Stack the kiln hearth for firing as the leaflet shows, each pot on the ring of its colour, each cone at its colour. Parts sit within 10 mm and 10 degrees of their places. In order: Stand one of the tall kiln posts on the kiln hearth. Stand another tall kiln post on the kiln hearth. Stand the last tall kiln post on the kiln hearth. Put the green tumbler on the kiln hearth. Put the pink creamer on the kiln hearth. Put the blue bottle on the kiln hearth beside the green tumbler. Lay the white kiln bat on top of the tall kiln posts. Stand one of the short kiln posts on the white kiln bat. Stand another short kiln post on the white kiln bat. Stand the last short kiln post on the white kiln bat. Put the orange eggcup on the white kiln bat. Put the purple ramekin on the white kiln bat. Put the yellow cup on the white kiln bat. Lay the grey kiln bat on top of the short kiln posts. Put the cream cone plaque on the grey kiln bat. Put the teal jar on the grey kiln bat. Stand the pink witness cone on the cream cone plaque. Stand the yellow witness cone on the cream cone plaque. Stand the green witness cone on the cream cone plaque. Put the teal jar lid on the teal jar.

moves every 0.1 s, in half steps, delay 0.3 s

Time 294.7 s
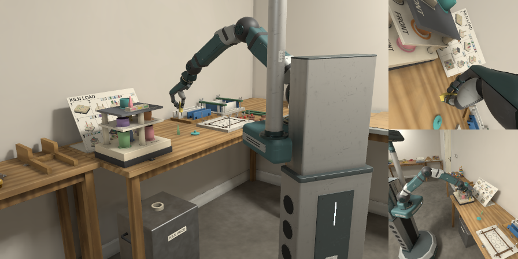C515 R478585674515595528409502541007t516535624i521557625m504556625e552496591

R449446430488496499500
R440452430488494499500
R434460432491494500500
R427470436490494498500
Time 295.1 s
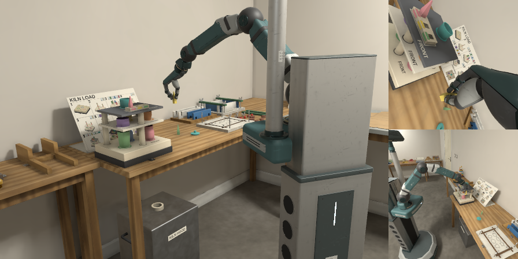C515 R470570658513596523408504538007t516535624i521557625m504556625e553489582

R419476438490496498500
R414484440490496498500
R413490443490496498500t498504499m500497499
R413500448490496498500
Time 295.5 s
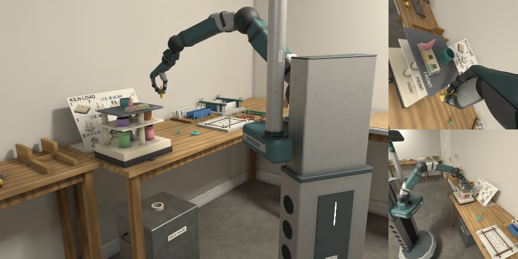C515 R457561643514598516406508533007t516535624i521557625m504556625e548490578

R419512456493498499500
R448528472496498500500
R478536487
R495522494
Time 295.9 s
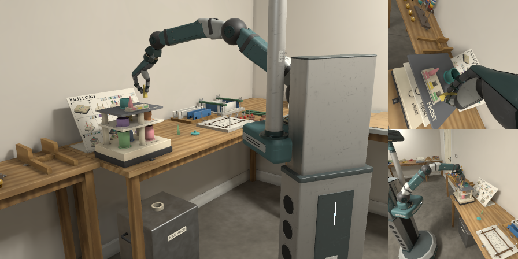C515 R438559631515598509405512530006t515535625i521557625m504556626e535501578

R499506498
hold
hold
hold
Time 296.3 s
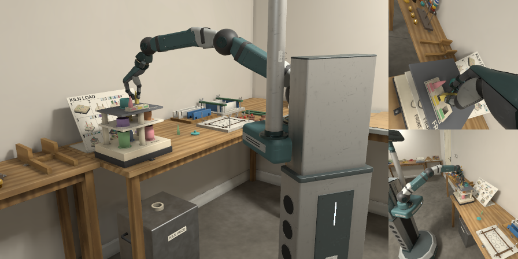C515 R431565627516599507405513529006t515535625i521557625m504556626e530508578

R500500500
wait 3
R502502499497502499500
R504504498496504497500
R504506498
R502506499
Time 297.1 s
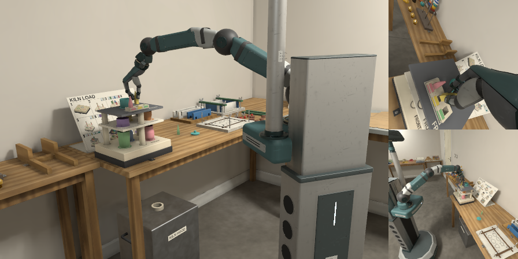C515 R430565627515599507405513529006t515535625i521557625m504556626e530508578

R499504503
R496504504
R497504504
hold
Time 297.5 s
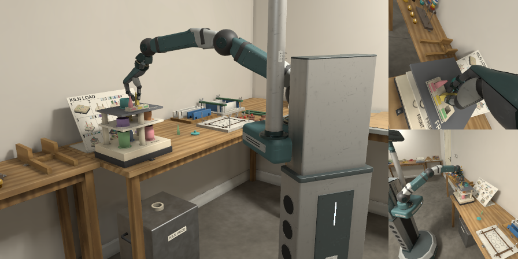C515 R431567627516598505406514530006t515535625i521557625m504556626e530509578

R502502499
R502506499
hold
R500500500
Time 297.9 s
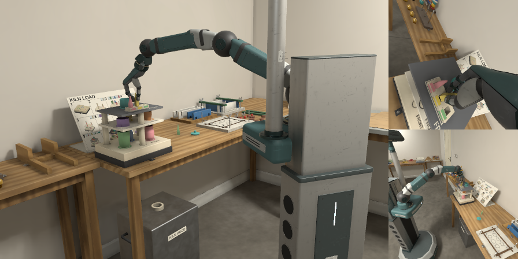C515 R430567628516598505406514530006t515535625i521557625m504556626e529510579

hold
hold
R504502498505500511500
R509502495511500521500
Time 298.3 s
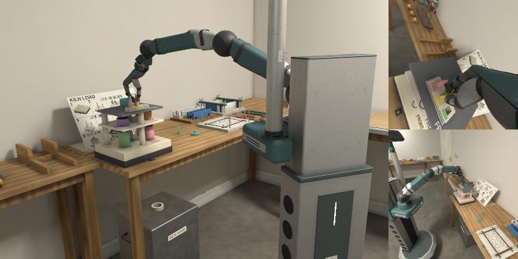C515 R431568627516598505406514530006t515535625i521557625m504556626e529510579

R514500493512500523500
R512502494510500520500
R505504497506500512500
R502500499
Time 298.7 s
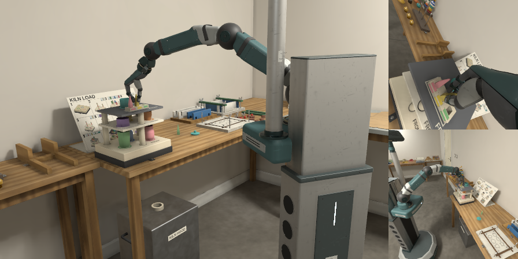C515 R431568627507599511405503531006t515535625i521556625m504556626e533503577

hold
hold
Rt500503499i500499500
Rt500501500i500499500m500499500
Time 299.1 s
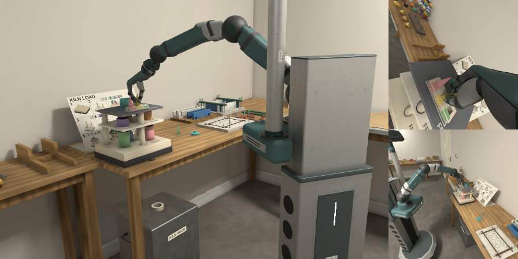C515 R432569627499599515405494531006t515535625i521556625m504556626e538497574

Rt500499500i500501500m500501500
Rt500497500i500504500m500503500
Rt500495500i500506500m500506500
Rt500491500i500509500m500511500
Rt500494500m500508500
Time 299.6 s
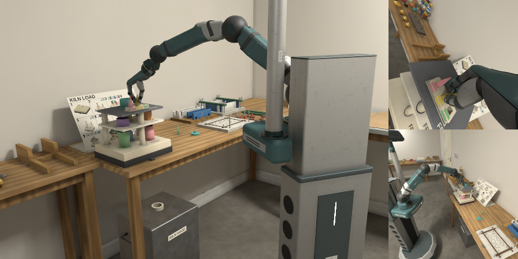C515 R432569627499599514405495531007t515534625i521557626m504556626e538497574

Rt500497500
hold
hold
hold
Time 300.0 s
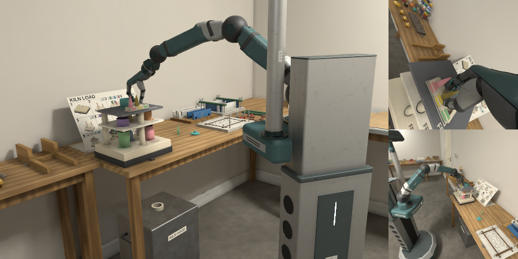C515 R432569627499599514405495531024t515527625i521565625m504566626e538497574

hold
R505460497t500499500i500502500m500502500
R514426493
R548434476
R573464463
R562504471
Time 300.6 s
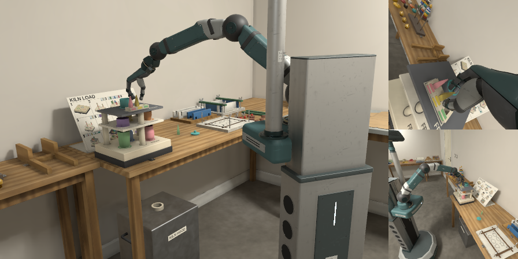C515 R433563626499599514405495531027t515526625i521567625m504568626e538496574

R533532486
R509532495
hold
hold
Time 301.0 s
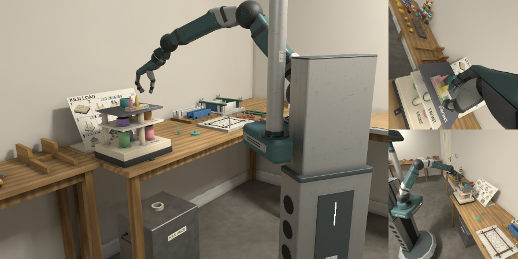C515 R445559620499599515405494531028t515526625i521568625m504569626e549485568

hold
hold
B502500494
B506500483
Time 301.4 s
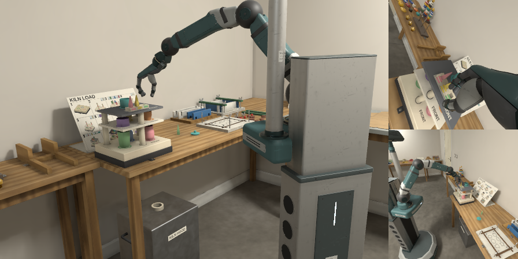C515 R446561620499599514405495531028t515526625i521568625m504569626e550485568

B510500469
R503500505 B515499457
B518499448
R502500504 B521499441
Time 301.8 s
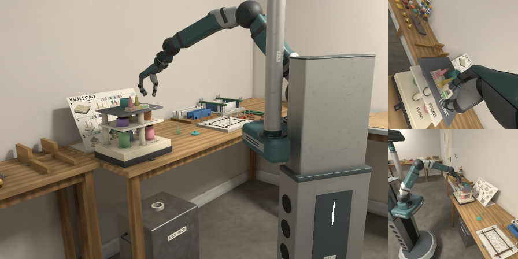C515 R448561626500599515406495534028t515526625i521568625m504569626e550485570

B523499434
B525498427
B526498424
B526498425
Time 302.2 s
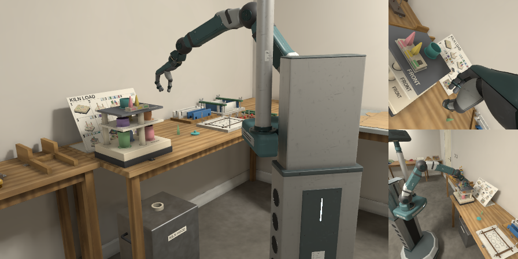C515 R465561658502599515413495549028t515526625i521568625m504569626e555485584

B526498427
B525498430
B523498435
B520499443
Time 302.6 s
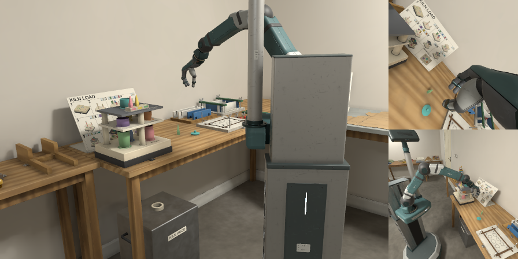C515 R496561697505599513427495568028t515526625i521568625m504569626e567485604

B517499452
B513499462
R499500498 B509499473
B505499485
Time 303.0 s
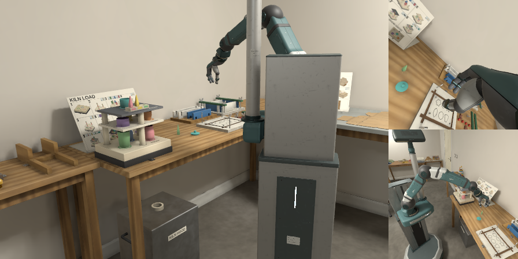C515 R528561723508599512441495581028t515526625i521568625m504569626e580485619

R496498497
R499498498
hold
R503500501
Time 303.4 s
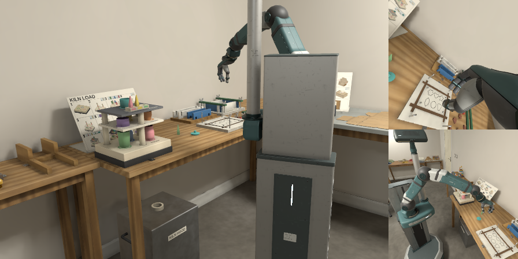C515 R540562731509599512447495584028t515526625i521568625m504569626e587485624

hold
hold
R470522495501492497500 B500500500
R441544489504482494500
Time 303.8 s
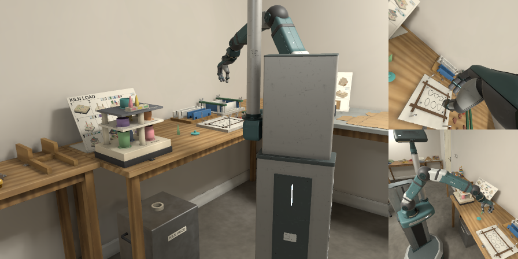C515 R540561730509599512447495584028t515526625i521568625m504569626e587485624

R423558485505476493500
R415562482505474493500
R415562482505474493500
R413564483505476493500
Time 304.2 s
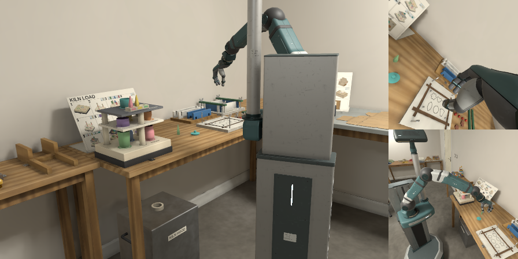C515 R532568729510598514439495579028t515526625i521568625m504569626e584487626

R410562482508476494500
R412562482508476494500
R414562481508476494500
R412564482508476494500
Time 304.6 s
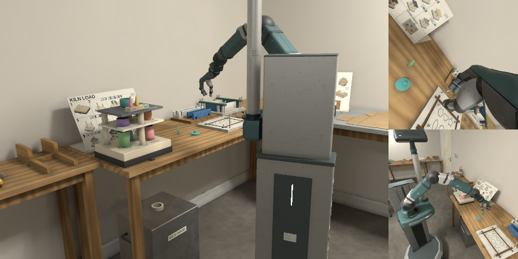C515 R513582726513597520425496566028t515526625i521568625m504569626e575494630

R412564482508476494500
R414564481508476494500
R414562481508478494500
R419558482506480495500
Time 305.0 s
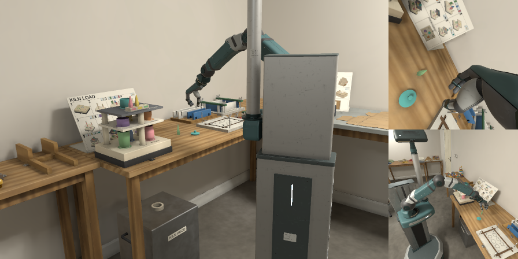C515 R494596723514595528414497550028t515526625i521568625m504569626e564505634

R434548484506482495500
R452534489505488497500
R474516493503494501500
hold
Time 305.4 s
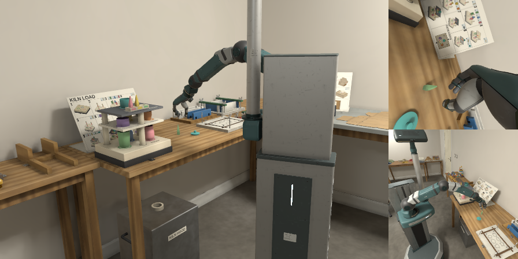C515 R477609720513593535406500535028t515526625i521568625m504569626e553519636

R499500498
hold
R500500500500500500500
hold
hold
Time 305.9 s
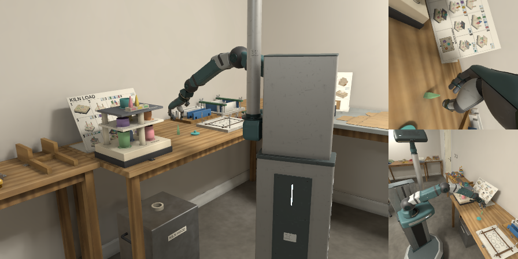C515 R472612719512592537405500531028t515526625i521568625m504569626e550526636

R502526499
R502552499
R500560500
R500558500
R501546497
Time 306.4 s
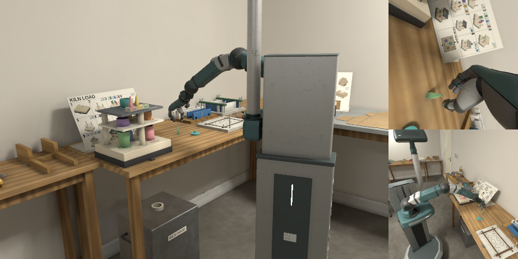C515 R472616718512592537405500531028t515526625i521568625m504569626e550527636

R500532500
R500516500
hold
hold
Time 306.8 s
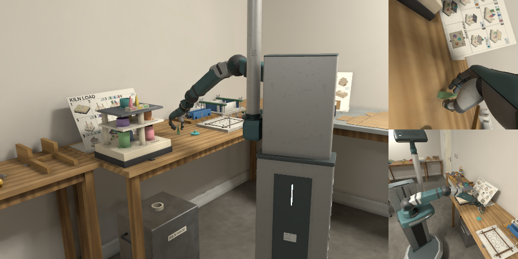C515 R472627719512592537405500531028t515526625i521568625m504569626e548535638

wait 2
Rt500507500i500495500m500494500
hold
Ri500495500m500494500
Rt500506500i500495500m500494500
Rt500505500i500495500m500494500
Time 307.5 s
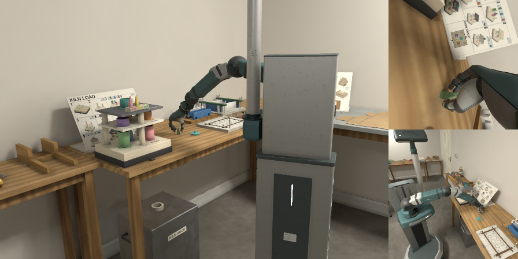C515 R472629719512592537405500531026t515527625i521568625m504568626e548536638

Rt500505500i500494500m500494500
Rt500501499i500499499m500493499
Ri500500499m501493499
Rt500505499i499496499m501499499
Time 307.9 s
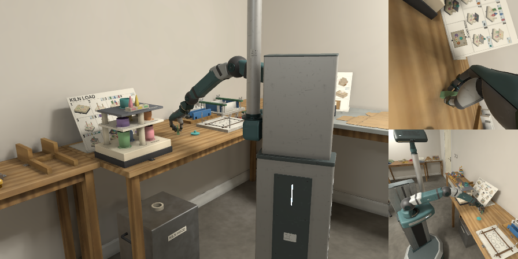C515 R472629719512592537405500531011t515534625i521561626m504559626e548536638

Rt500507498i499494499
Rt500507499i500495499m500500499
Rt501505499
Rm500498499
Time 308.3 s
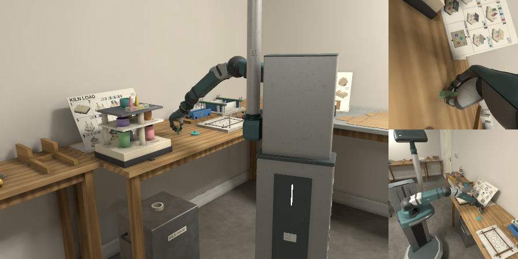C515 R472629719512592537405500531007t515535625i521560625m504553626e548536638

hold
hold
R500474500
R500446500
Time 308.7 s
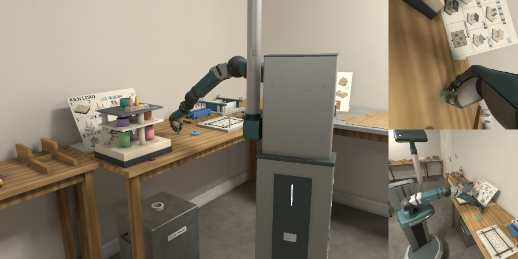C515 R472629719512592537405500531006t515536625i522559626m504554625e548536638

R502432499
R502430499
R500442500
R500460500
